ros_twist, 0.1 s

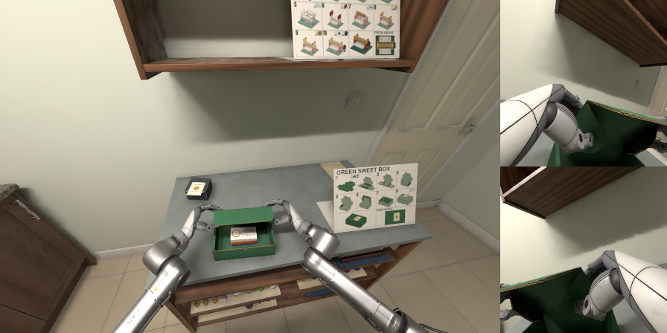R 579 -79 163, 26 88 -41, 91 -8 41, 27, tips 15 29 134, 24 71 136, 7 73 135, -11 77 131. L 567 108 162, 37 -83 -41, -89 -20 -41, 27, tips 15 -29 134, 25 -71 135, 6 -72 135, -11 -76 131. Base. Camera 142 -3 715, 81 -2 -59, -3 -100 0

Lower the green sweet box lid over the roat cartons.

right_twist: {linear: {x: -0.035, y: 0.005, z: -0.061}, angular: {x: -0.30, y: -0.13, z: -0.17}}
right_gripper: {position: 0.026}
right_thumb: {thumb_x: 0.000, thumb_y: 0.000, thumb_z: 0.000}
right_index: {index_x: 0.000, index_y: 0.000, index_z: 0.000}
right_middle: {middle_x: 0.000, middle_y: 0.000, middle_z: 0.000}
right_ring: {ring_x: 0.000, ring_y: 0.000, ring_z: 0.000}
left_twist: {linear: {x: -0.037, y: 0.002, z: -0.063}, angular: {x: 0.35, y: 0.02, z: 0.13}}
left_gripper: {position: 0.027}
left_thumb: {thumb_x: 0.000, thumb_y: 0.000, thumb_z: 0.000}
left_index: {index_x: 0.000, index_y: 0.000, index_z: 0.000}
left_middle: {middle_x: 0.000, middle_y: 0.000, middle_z: 0.000}
left_ring: {ring_x: 0.000, ring_y: 0.000, ring_z: 0.000}
cmd_vel: {linear: {x: 0.000, y: 0.000}, angular: {z: 0.00}}
